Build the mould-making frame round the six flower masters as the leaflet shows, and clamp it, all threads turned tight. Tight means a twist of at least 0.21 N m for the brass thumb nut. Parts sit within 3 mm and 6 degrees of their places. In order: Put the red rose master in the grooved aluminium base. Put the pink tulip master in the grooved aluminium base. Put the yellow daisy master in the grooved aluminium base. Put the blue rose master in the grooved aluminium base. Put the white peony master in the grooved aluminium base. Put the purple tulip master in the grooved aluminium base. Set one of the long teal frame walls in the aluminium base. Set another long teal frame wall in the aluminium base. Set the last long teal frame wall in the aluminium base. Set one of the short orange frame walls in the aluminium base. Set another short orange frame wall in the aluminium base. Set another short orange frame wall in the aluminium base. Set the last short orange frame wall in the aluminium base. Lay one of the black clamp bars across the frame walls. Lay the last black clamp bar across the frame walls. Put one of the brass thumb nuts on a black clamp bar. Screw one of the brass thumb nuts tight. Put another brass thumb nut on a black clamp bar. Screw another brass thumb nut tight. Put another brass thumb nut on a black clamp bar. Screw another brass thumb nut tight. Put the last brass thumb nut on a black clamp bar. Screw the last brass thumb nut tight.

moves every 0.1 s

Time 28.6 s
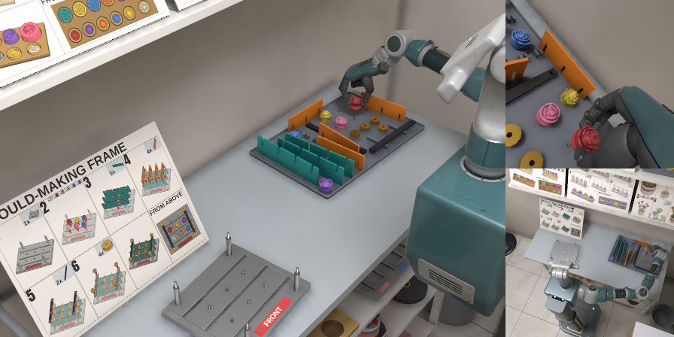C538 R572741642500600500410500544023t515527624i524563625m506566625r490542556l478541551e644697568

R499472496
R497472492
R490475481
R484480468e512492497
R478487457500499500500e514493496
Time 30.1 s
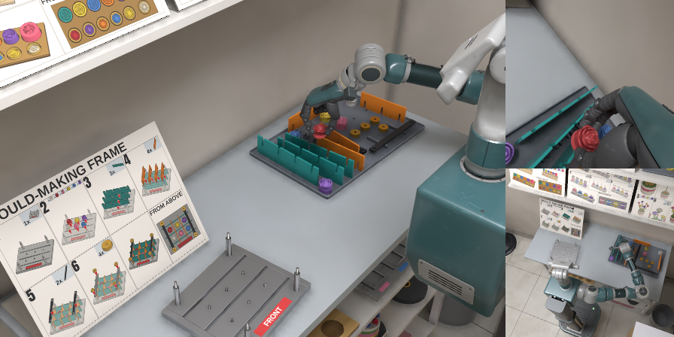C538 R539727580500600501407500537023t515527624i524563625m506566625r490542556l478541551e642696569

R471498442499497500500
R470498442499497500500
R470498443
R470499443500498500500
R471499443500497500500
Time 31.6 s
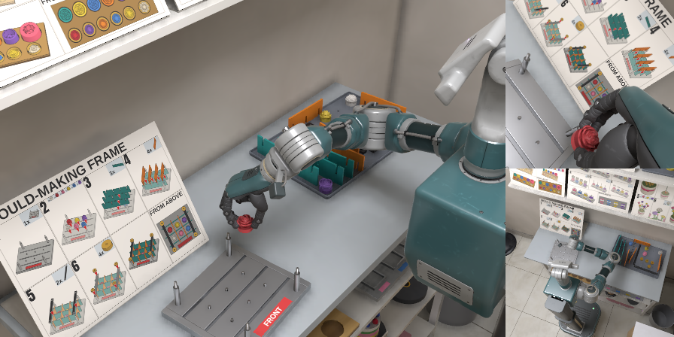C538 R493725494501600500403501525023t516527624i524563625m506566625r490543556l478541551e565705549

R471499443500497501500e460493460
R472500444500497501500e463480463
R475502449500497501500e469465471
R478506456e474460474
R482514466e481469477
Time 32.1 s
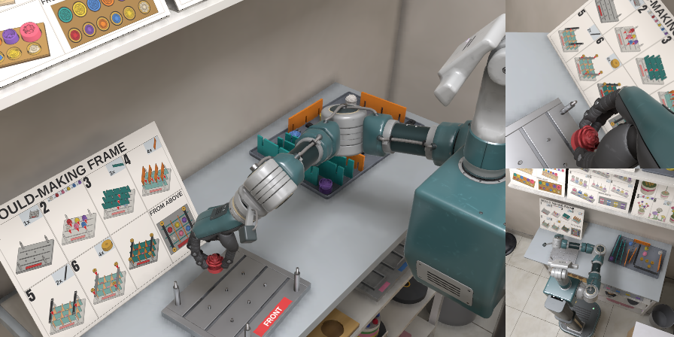C538 R479727467500600501402500521023t516527624i524563625m506566625r490543556l478541551e547692531

R487521474e487486480
R494524486e494502488
R499524495
R501523500e503519500
R501523501e503520499
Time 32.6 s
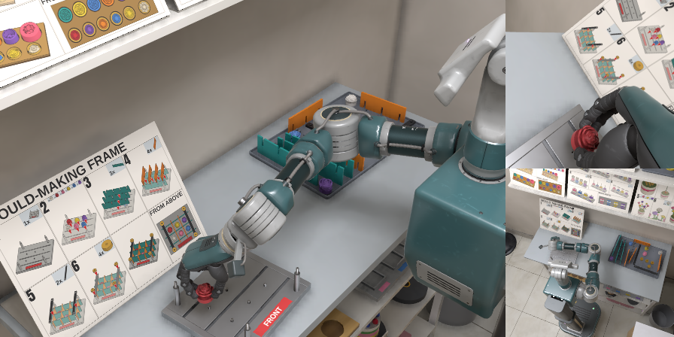C538 R475738460500600500402500521023t516527624i524563625m506566625r490543556l478541551e543693526

R501521500
R501518500
R501511500
hold
hold
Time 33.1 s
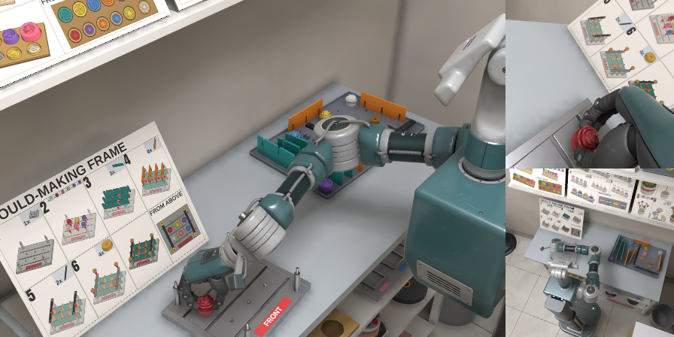C538 R475746460500600500402500521023t516527624i524563625m506566625r490543556l478541551e544698525

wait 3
R502500500
hold
hold
R501500500
hold
R501500500
R502502503
R502505507
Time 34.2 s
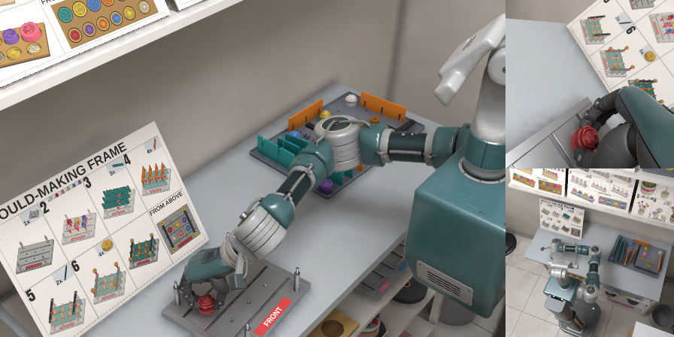C538 R476746461500600500402500521023t516527624i524563625m506566625r490543556l478541551e545698526

R503507509
R503506509
R502506506
R501506502
R500507499
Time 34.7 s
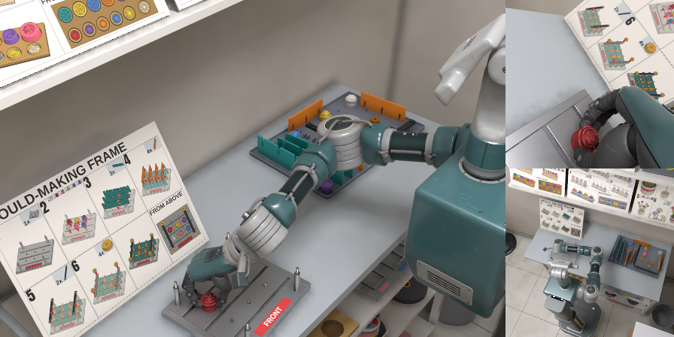C538 R476750464500600500402500521023t516527624i524563625m506566625r490543556l478541551e547700529

R500507500e502509499
R500504500e502509499
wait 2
Rt501508499i499496499m500497499
Rt500503500i500499500m500499500
Rt500499500i500501500m500501500
Ri500502500m500502500
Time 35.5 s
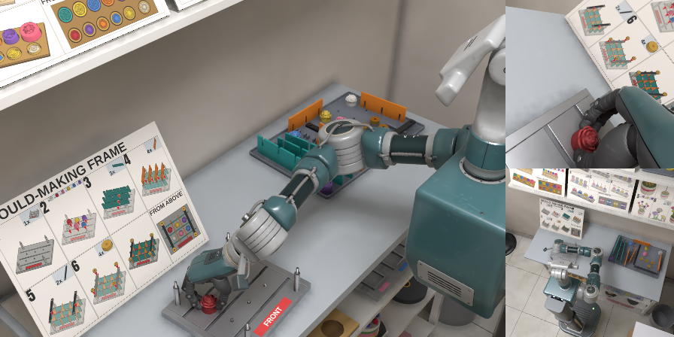C538 R476751464499600500402499521024t516524624i524563625m506565624r490543556l478541551e547702529

Rt500499500i500502500m500502500
Rt500498500i500503500m500503500
Rt500496500i500507500m500506500r500499501l500499501
Rt499495500i500509500r500497503l500499504
Rm500504501r500498506l500499503
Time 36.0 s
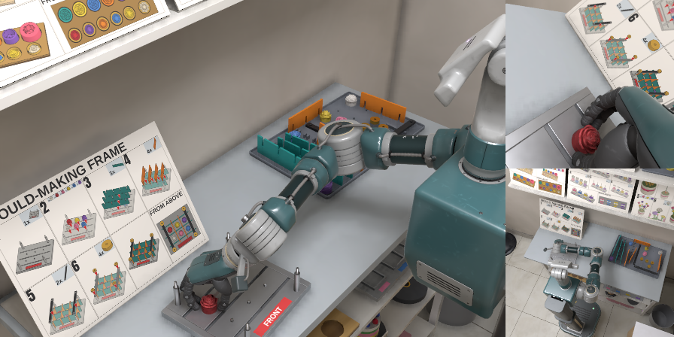C538 R476752464500600500402500521037t516520624i524571625m506572624r490541557l478540553e547703528

Rt499500500i500503500l501499506
Rr500500503l501499504
Rt500502500r500500502l501499504
Rr500500502
Rr500500502l500500501
Rr500500502
R501498499
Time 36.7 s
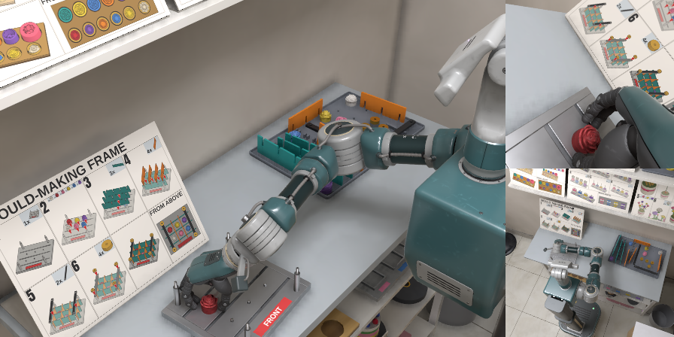C538 R476752464500600500402500521039t515520624i524574625m506574625r490540565l479539559e547703528

R501490499
R501480499
R501472500
R501469500
R501469500
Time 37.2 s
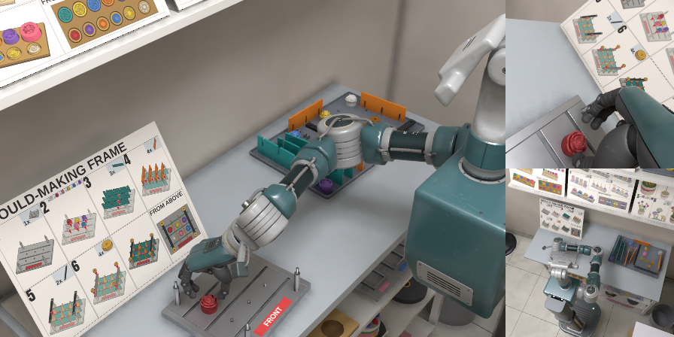C538 R476741464499600500402500521039t515520624i524574625m506574625r490540565l479539559e546698529

R501470501t500498500i499501500m500502500e496476502
R505471509e502469513
R511473520e509465523
R517480532500499499500e518475532
R521488540500498499500
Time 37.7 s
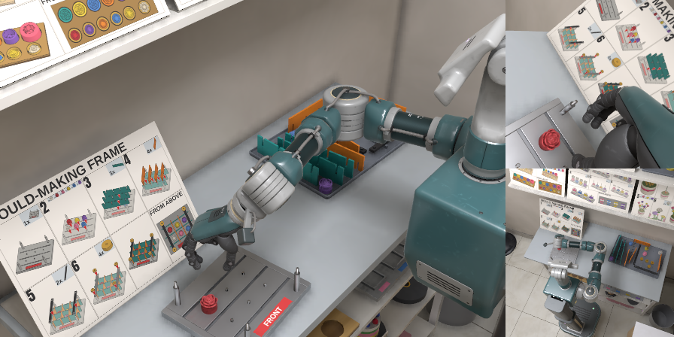C538 R480728472500600500402500520042t515518624i523575625m506576625r490540565l479539559e549684537

R525494548500497500500
R528498553500497500500
R530500556500497499500
R530501555500497499500
R529501556500497499500
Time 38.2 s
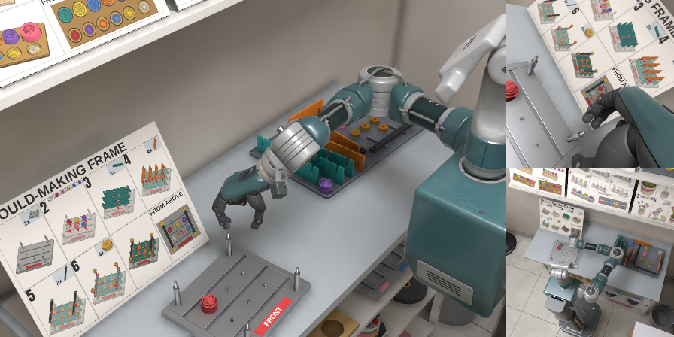C538 R494726499500600500401500515042t515518624i523575625m506576625r490540565l479539559e572686559

R528501555500497500500
R528500555500497500500
R529501555501497499500
R529500556501498499500
R528501555500498500500
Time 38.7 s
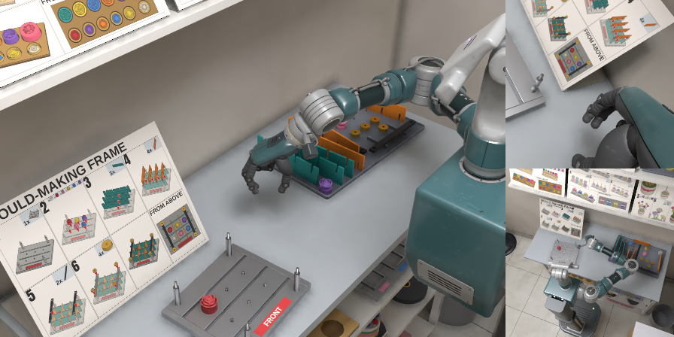C538 R509727528500600500401500510042t515518624i523575625m506576625r490540565l479539559e602687572

R528501555500497500500
R529500555500497499500e552496503
R529500555500497499500e548495500
R529500555e546494498
R529501556500498500500
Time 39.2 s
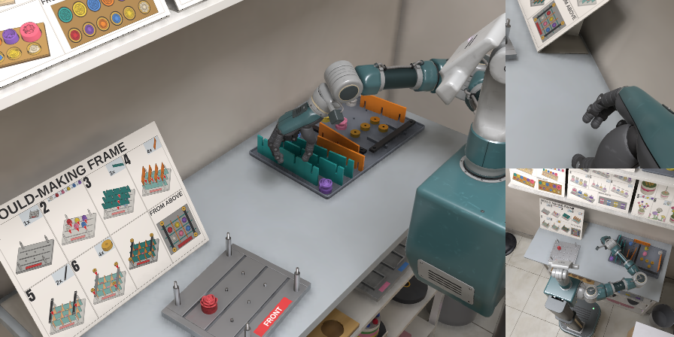C538 R524727557500600500400500505042t515518624i523575625m506576625r490540565l479539559e628686573

R528500556500497500500
R528500555501497500500
R529500555501497500500
R529500555500497499500
R529501555500497499500
